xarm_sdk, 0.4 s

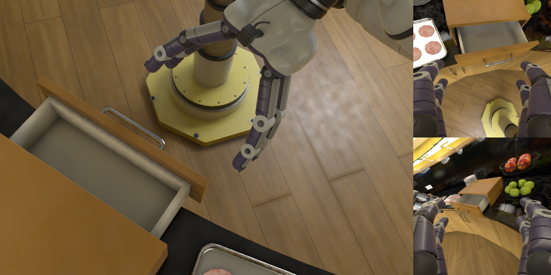R 608 -95 265, 55 80 -25, 73 -60 -33, 202, tips 29 -117 235, 29 116 235, -29 116 235, -29 -116 235. L 510 419 187, 62 -9 -78, 0 -99 12, 202, tips 29 117 235, 29 -117 234, -29 -117 234, -29 117 235. Camera 774 632 808, -33 -25 -91, -74 67 8
right.set_servo_cartesian([608.3, -95.3, 265.3, -126.6, -65.7, -0.6])
right.set_gripper_position(850)
right.move_thumb(29.5, -116.6, 234.7)
right.move_index(29.5, 116.4, 234.7)
right.move_middle(-29.5, 116.4, 234.7)
right.move_ring(-29.5, -116.4, 234.7)
left.set_servo_cartesian([509.7, 419.1, 187.3, 171.6, -37.7, 5.2])
left.set_gripper_position(850)
left.move_thumb(29.5, 116.8, 234.5)
left.move_index(29.5, -116.9, 234.5)
left.move_middle(-29.5, -116.9, 234.5)
left.move_ring(-29.5, 116.9, 234.5)

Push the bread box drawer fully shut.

right.set_servo_cartesian([608.7, -96.5, 265.2, -126.3, -65.7, -0.8])
right.move_index(29.5, 116.3, 234.7)
right.move_middle(-29.5, 116.3, 234.7)
left.set_servo_cartesian([514.8, 356.6, 144.1, 176.1, -27.4, 10.5])
